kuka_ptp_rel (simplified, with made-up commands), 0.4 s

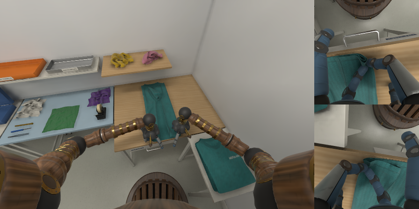R joints 65 42 -109 109 39 -92 -16, 520 -180 795, 0 0 -100, 38 92 0, 0, tips 0 -10 175, 120 0 175, 0 5 172, -124 0 173. L joints 48 41 -110 110 38 -92 27, 472 47 794, 0 0 -100, -74 68 0, 0, tips 0 11 174, 116 0 177, 0 -8 172, -116 0 177. Torso joints 461. Base. Head 0 52. Camera 109 -1 1698, 61 0 -79, 0 -100 0

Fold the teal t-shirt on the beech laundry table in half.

R: PTP_REL {A1 -0.28, A2 -0.05, A3 0.20, A4 -0.12, A5 0.01, A6 -0.05, A7 0.05}
R: SET_thumb({thumb_x 0.0, thumb_y 6.5, thumb_z -4.7})
R: SET_index({index_x -1.2, index_y 0.0, index_z 0.7})
R: SET_middle({middle_x 0.0, middle_y -8.8, middle_z -8.1})
R: SET_ring({ring_x 3.5, ring_y 0.0, ring_z 1.4})
L: PTP_REL {A1 -0.35, A2 -0.02, A3 0.38, A4 -0.15, A5 0.10, A6 -0.12, A7 -0.03}
L: SET_thumb({thumb_x 0.0, thumb_y -0.5, thumb_z -1.0})
L: SET_middle({middle_x 0.0, middle_y 1.0, middle_z -0.5})
